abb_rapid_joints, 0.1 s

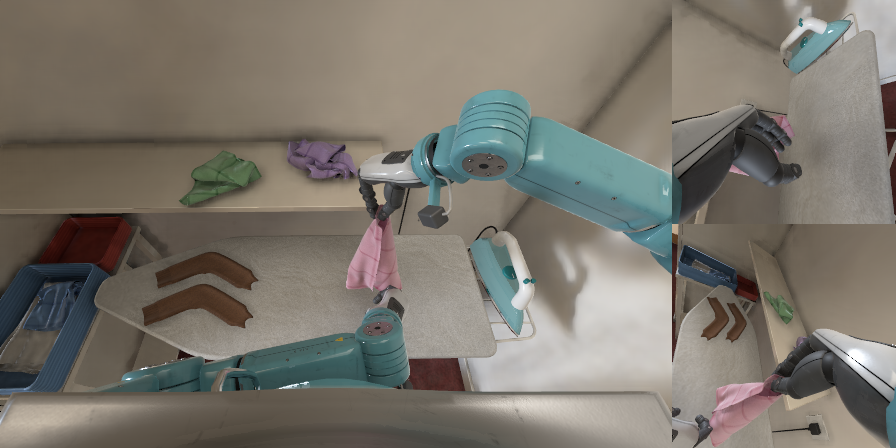R joints 58 39 -64 124 54 -74 28, 390 -70 1307, 0 0 -100, 67 74 0, 0, tips 14 38 125, 21 48 125, 9 50 126. L joints 19 0 -79 91 -21 -79 34, 299 -82 1079, 25 31 -92, -76 65 1, 31, tips 15 -24 124, 21 -70 125, 4 -70 125. Torso joints 651. Base. Head 0 54. Camera 84 0 1698, 58 0 -81, 0 -100 0
T_ROB_R: MoveAbsJ [58.3,39.1,-63.9,123.6,54.5,-74.3,28.4], vmax, fine, tool0;
T_ROB_R: g_MoveTo 0.0;
T_ROB_R: Set_thumb [13.7,37.7,125.1];
T_ROB_R: Set_index [21.0,48.0,124.9];
T_ROB_R: Set_middle [8.5,50.4,126.1];
T_ROB_L: MoveAbsJ [18.6,-0.3,-78.9,91.2,-21.4,-78.8,33.8], vmax, fine, tool0;
T_ROB_L: g_MoveTo 30.6;
T_ROB_L: Set_thumb [14.8,-24.2,124.3];
T_ROB_L: Set_index [21.2,-69.8,125.2];
T_ROB_L: Set_middle [4.1,-69.9,125.4];
Set_torso [651.2];
Set_base [0.0,0.0,0.0];
Set_head [-0.1,54.4];

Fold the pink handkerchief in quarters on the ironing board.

T_ROB_R: MoveAbsJ [58.3,39.0,-63.9,123.5,54.4,-74.3,28.4], vmax, fine, tool0;
T_ROB_R: Set_thumb [18.8,72.0,108.7];
T_ROB_R: Set_index [18.4,26.6,113.4];
T_ROB_R: Set_middle [5.4,38.8,119.7];
T_ROB_L: MoveAbsJ [22.3,-4.7,-82.7,83.0,-21.5,-79.0,38.6], vmax, fine, tool0;
T_ROB_L: g_MoveTo 30.5;
T_ROB_L: Set_thumb [14.9,-24.0,124.3];
T_ROB_L: Set_index [21.1,-69.9,125.2];
T_ROB_L: Set_middle [4.2,-69.5,125.3];
Set_base [0.0,0.1,0.0];
